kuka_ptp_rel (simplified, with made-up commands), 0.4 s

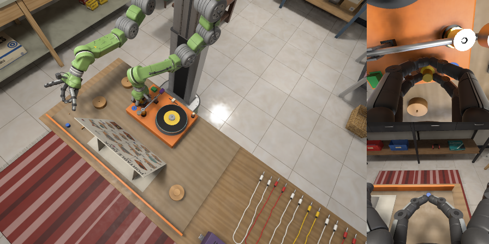R joints -6 12 45 48 159 58 -99, 784 -142 218, 82 1 -58, 2 -100 0, 126, tips 18 -98 131, 18 104 128, -18 7 145, -18 -7 146. L joints -14 -12 58 59 130 134 -47, 486 102 90, 0 1 -100, 98 -18 -1, 0, tips 19 8 142, 18 -3 140, -18 -16 146, -18 16 146. Torso joints 824. Base. Camera 873 589 1114, -39 -19 -90, -61 78 10

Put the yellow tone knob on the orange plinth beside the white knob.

L: PTP_REL {A1 -0.01, A2 -0.07, A3 0.01, A4 0.04, A5 0.03, A6 -0.04, A7 0.04}
L: GRIP(5.5)
L: SET_thumb({thumb_x 0.0, thumb_y 19.9, thumb_z 9.5})
L: SET_index({index_x 0.0, index_y -26.4, index_z 14.6})
L: SET_middle({middle_x 0.0, middle_y -24.9, middle_z 14.9})
L: SET_ring({ring_x 0.0, ring_y 25.2, ring_z 14.9})
